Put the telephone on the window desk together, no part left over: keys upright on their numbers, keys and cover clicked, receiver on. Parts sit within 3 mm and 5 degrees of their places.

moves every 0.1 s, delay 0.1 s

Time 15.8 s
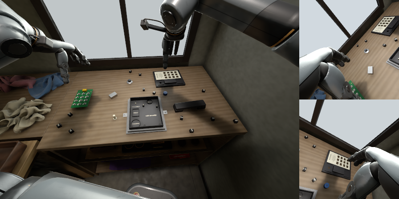C548 R519565367500600500519500598096t517487622i529606624m506607625r482607621e588527292 L430564344500600500482500402096t517513622i529394623m506393625r482393621e376546250 E511548

hold
R500498500 L500498500
R500492500e500492500 L500492500e500492500
R500484500e500483500 L500484500e500483500
R500477499e500478500 L500477499e500478500
R500473499e500477500 L500473499e500477501
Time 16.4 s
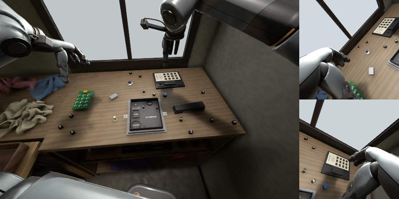C548 R519564367500600500519500598096t517487622i529606624m506607625r482607621e588527292 L430564344500600500482500402096t517513622i529394623m506393625r482393621e376545250 E511548

R500473500e499476500 L500473500e500477502
R500476500e500477500 L500476500e500477501
R500479500e500478500 L500479500e500477500
R500478500e500478500 L501478500e500478500
R500478500e500478500 L501478500e500478500
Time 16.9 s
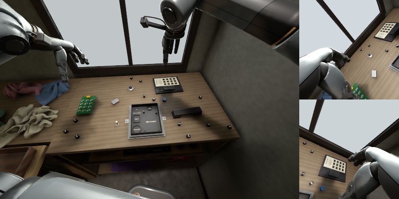C548 R519563367500600500519500598096t517487622i529606624m506607625r482607621e588528292 L430563344500600500482500402096t517513622i529394623m506393625r482393621e376546250 E511548

R500480499e501479500 L500480500e500479499
R500486499e501481500 L500486500e500481498
R501493500 L500493500e500489499
Le500498500
hold
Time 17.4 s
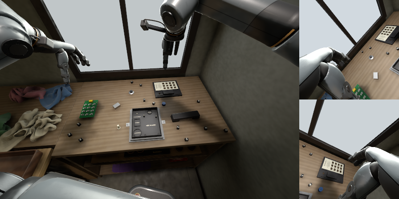C548 R519565367500600500519500598096t517487622i529606624m506607625r482607621e588527292 L430565345500600500482500402096t517513622i529394623m506393625r482393621e376546250 E511548

hold
hold
L500499499
B495500506
B485500518
R498499498 B474499534
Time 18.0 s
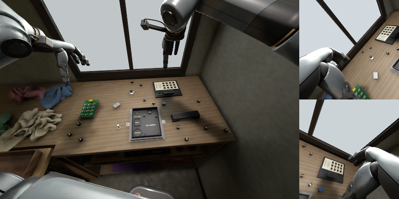C548 R519565367500600500519500598096t517487622i529606623m506607625r482607621e588527291 L430564344500600500482500402096t517513622i529394623m506393625r482393621e376546249 E511548

L496498494 B463498548
R495496494 B453497559
R496496495 B446497566
R499498497 B442496570
L502499498 B441496572
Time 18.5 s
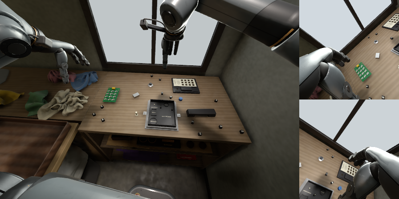C548 R519565367500600499518501598096t517487622i529606623m506607625r482607621e588527292 L430565344500600500482500402096t517513622i529394623m506393625r482393621e377546250 E511548

B442496570
B445497565
B451497558
B460498548
R503501502 B471499535
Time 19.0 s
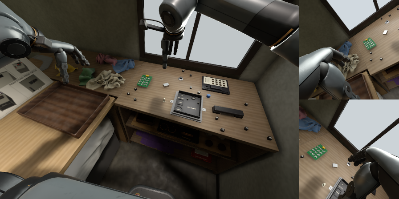C548 R519564367500600500519500598096t517487622i529606623m506607625r482607621e587527293 L430564344501600500482500402096t517513622i529394623m506393625r482393621e376547247 E511548

R504502504 L504501504 B483499519
B495500507
R504503504 L504501505 B507500505
R503502503 B520500513
B532500524
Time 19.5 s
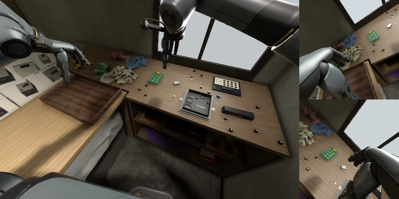C548 R519564367500600500519500598096t517487622i529606623m506607625r482607621e588527295 L430564345500600500482500402096t517513622i529394623m506393625r482393621e376546252 E511548

B542501534
R497502504 L497502504 B551502540
B558502544
B562503544
B565503545
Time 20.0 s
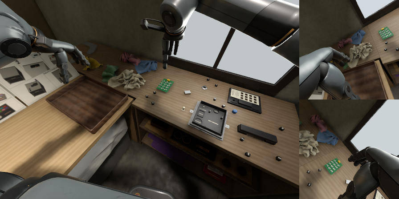C548 R519564367500600500518500598096t517487622i529606623m506607625r482607621e588527292 L430564345500600500482500402096t517513622i529394623m506393625r482393621e376546250 E511548

B565503545
B562503542
B557502540
B550502534
B541501528
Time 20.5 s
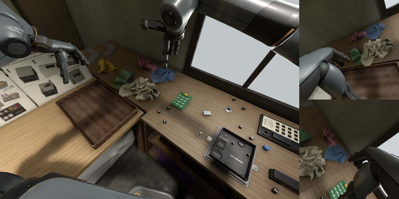C548 R519565367500600499519501598096t517487622i529606623m506607625r482607621e588527291 L430564344500600500482500402096t517513622i529394623m506393625r482393621e376546249 E511548

B531501521
L501498496 B519501512
R501498496 B507500503
B500500494
B498500485
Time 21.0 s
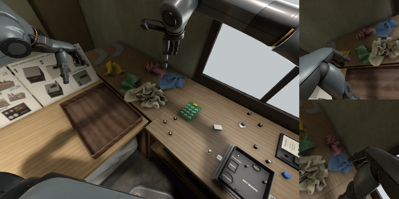C548 R519565367500600499519501598096t517487622i529606623m506607625r482607621e589527291 L430565344500600499482499402096t517513622i529394623m506393625r482393621e376546249 E511548

L501499499 B498500476
R502501502 B497501467
L502501503 B496501459
R502500500 B496501452
B495501445
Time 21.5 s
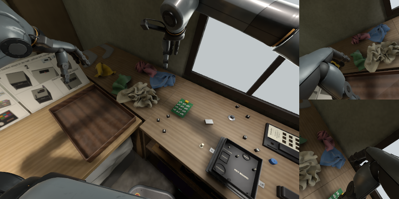C548 R519565367500600500519500598096t517487622i529606623m506607625r482607621e588527291 L430565344500600500482500402096t517513622i529394623m506393625r482393621e376546250 E511548

R501499498 B494501439
L501499500 B494501433
R501500500 B494501428
B494501424
L501500500 B493501421
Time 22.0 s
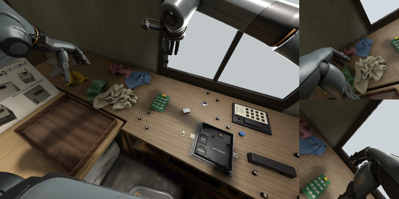C548 R520565367500600500519500598096t517487622i529606623m506607625r482607621e591527289 L430564345500600500482500402096t517513622i529394623m506393625r482393621e377546254 E511548

B493501419
L501499498 B493501418
B493501419
B493501420
B494501422
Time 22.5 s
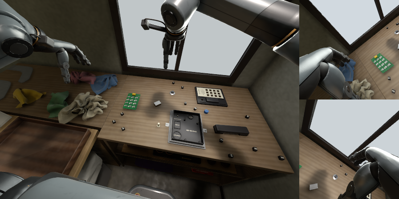C548 R520565367500600500519500598096t517487622i529606623m506607625r482607621e589527292 L431564345500600500482500402096t517513622i529394623m506393625r482393621e376545250 E511548

B494501425
B494501429
B495501434
L499500499 B495501439
B495501446
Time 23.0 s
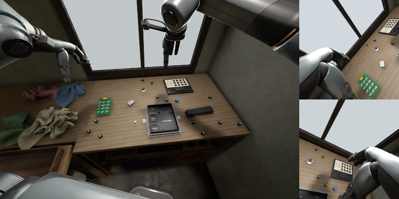C548 R520565367500600500519500598096t517487622i529606623m506607625r482607621e590527289 L431564345500600500482500402096t517513622i529394623m506393625r482393621e376545253 E511548

B496501453
B497501462
R499500500 L499500500 B498501470
R498500500 L498500500 B499501478
B499501487
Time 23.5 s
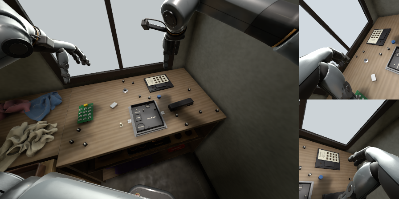C548 R519565367500600500519500598096t517487622i529606623m506607625r482607621e589527291 L430564345500600500482500402096t517513622i529394623m506393625r482393621e376546251 E511548

hold
R499500500 L499500499
hold
hold
hold
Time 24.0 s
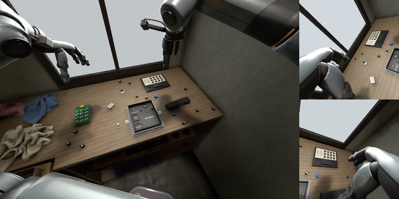C548 R519565367500600500519500598096t517487622i529606623m506607625r482607621e588527292 L430564345500600500482500402096t517513622i529394623m506393625r482393621e376546250 E511548

hold
hold
B500500500
Lm500503500
Lm500519498r501513502
Lm500547484r504545493
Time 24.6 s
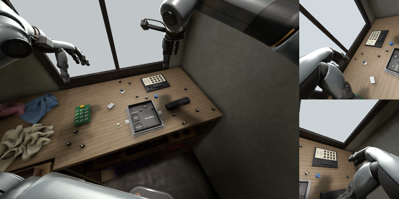C548 R519565367500600500519500598096t517487622i529606623m506607625r482607621e588527292 L430564345500600500482500402096t517513622i529394623m506399624r482396622e376546250 E511548

Li500501500m500556461r505560469
Lm500540455r503548451
Lm500516468r501522455
Lr500505476
Lm500500496
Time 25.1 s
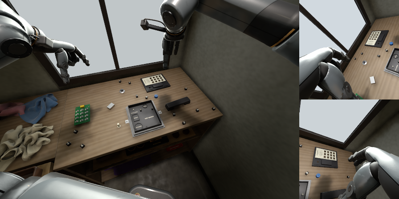C548 R519565367500600500519500598096t517487622i529606623m506607625r482607621e588527292 L430564345500600500482500402071t517513622i529395624m506456576r487460570e376546250 E511548

Lt500499500i500503501r500500497
L500499500t500494502i499512502
L500498500t500488502i498516501
Lt500486501i499513500
Lt500489500i499510500
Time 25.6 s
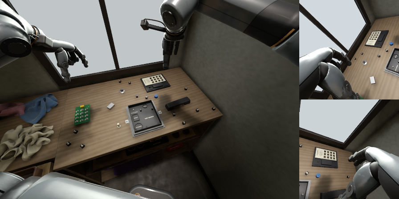C548 R519565367500600500519500598096t517487622i529606623m506607625r482607621e588527292 L430564345500600500482500402055t517504624i528409625m506456575r487460567e376546250 E511548

Lt500491499i499511500
Lt500489500i499512500
Lt500487500i499511500
Lt500489500i500505500
L497499502501499499500t500491500i500505500
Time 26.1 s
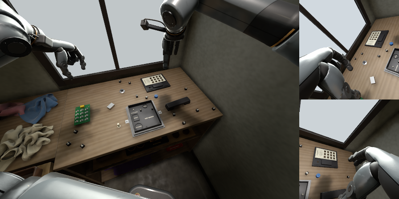C548 R519565367500600500519500598096t517487622i529606623m506607625r482607621e588527292 L430564345500600500482500402029t517486624i526425625m506456575r487460567e376546250 E511548

L489496507502497498500t500502500i500501500
L478494513504494496500t500493499i499513497m500500498r500500499e499513498
Re500500500 L466494519506492494500t500499500i500502500m500501500r500499500e499523500
L456496523507490493500t500496500r500500501e501529502
L448501526507488491500t500490499i499506499m500500499r500500499e503534505
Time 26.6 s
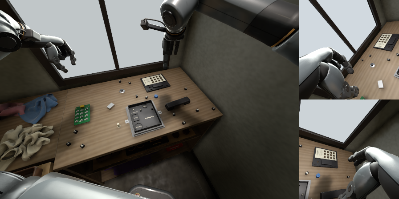C548 R519565367500600500519500598096t517487622i529606623m506607625r482607621e588527292 L419561351507599507492508401019t517480623i525433624m506456574r487459566e376551250 E511548

L444510529506486490500t500498500i500498500m500499500r500501500e506542509
L444522531505486489500e510545513
L450536533503487489500m500500501r500500501e515547519
L460550536500488489500e521549526
L476562540499491491500e528548533
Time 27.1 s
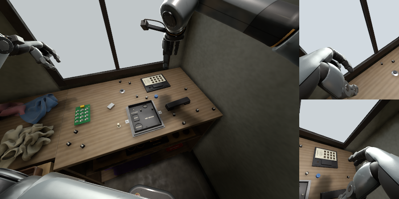C548 R519565367500600500519500598096t517487622i529606623m506607625r482607621e588527292 L389576370526595518521513403018t517478623i526430625m506456575r487460567e382579259 E511548

L495571545498496496500e535545538
L516576548496501501500e541539542
L536574549495505504500e546531544
L555566548496509507500e550523544
L569556543496513510500e552516541
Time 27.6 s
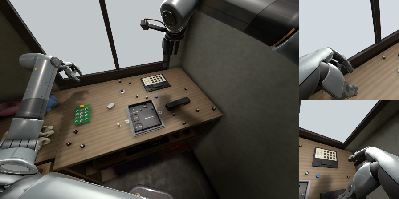C548 R519565367500600500519500598096t517487622i529606623m506607625r482607621e588527292 L400616394526596509516505401018t517478623i526430625m506456575r487460567e405597282 E511548

L576544537497515511500e551509538
L576532531498515512500e548503533
L571521525499515512500e543499527
L562512519500513511500e536497521
L549507513501511509500e528497515
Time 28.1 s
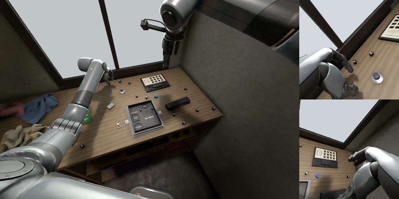C548 R519565367500600500519500598096t517487622i529606623m506607625r482607621e588527292 L437632410507600499488500401018t517478623i526430625m506456575r487460567e429598299 E511548

L534503508501508507500e520497509
L518501504501504504500
L506500501
hold
hold
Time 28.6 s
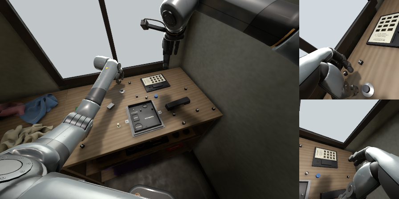C548 R519565367500600500519500598096t517487622i529606623m506607625r482607621e588527292 L446633413500600500481500402018t517478623i526430625m506456575r487460567e434597302 E511548

hold
L501512500
L501523500
L500526500
L499520500
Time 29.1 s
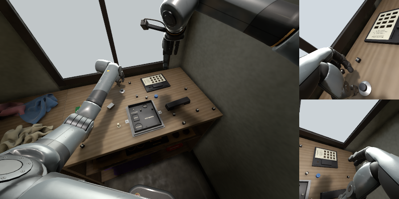C548 R519565367500600500519500598096t517487622i529606623m506607625r482607621e588527292 L446641413500600499481499402018t517478623i526430625m506456575r487460567e435598301 E511548

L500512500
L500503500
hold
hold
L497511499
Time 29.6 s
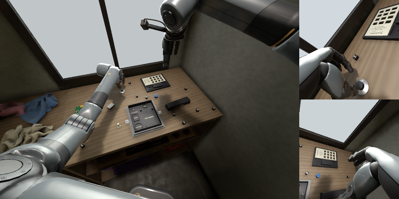C548 R519565367500600500519500598096t517487622i529606623m506607625r482607621e588527292 L446644413500600500481500402018t517478623i526430625m506456575r487460567e436599301 E511548

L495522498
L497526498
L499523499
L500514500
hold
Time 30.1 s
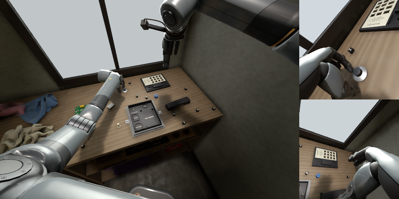C548 R519565367500600500519500598096t517487622i529606623m506607625r482607621e588527292 L445655412500600499481499402019t517478623i526430625m506456575r487460567e437599300 E511548

hold
hold
L500488499
L500477499
L500473500
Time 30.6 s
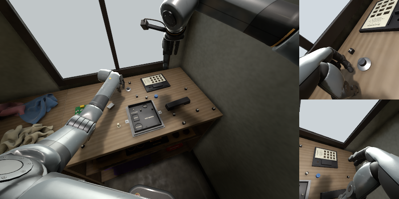C548 R519565367500600500519500598096t517487622i529606623m506607625r482607621e588527292 L445650412500600500481500402019t517478623i526430625m506456575r487460567e436599300 E511548

L500477500
L500485500
hold
hold
hold
L497489492500501500500t500503500i500497500
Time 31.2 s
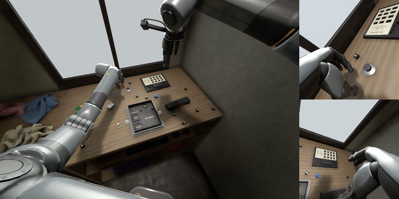C548 R519565367500600500519500598096t517487622i529606623m506607625r482607621e588527292 L445644412500600500481500402019t517478623i526430625m506456575r487460567e435599300 E511548

L494480482500503500500t500509500i501491500
L489485467500505500500t500511500i501489500
L485496455500506500500
L483501449500507500500
L483502448499508500500t500502500
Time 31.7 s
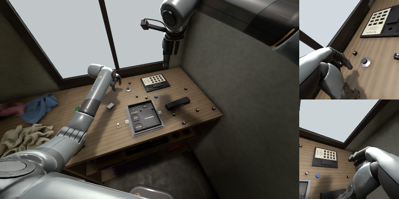C548 R519565367500600500519500598096t517487622i529606623m506607625r482607621e588527292 L440638397500600501474501404034t517488624i527419625m506456575r487460567e425609284 E511548

L484504449499508500500
L485506454499507500500
L489513468499505499500
L494518483
L498514493
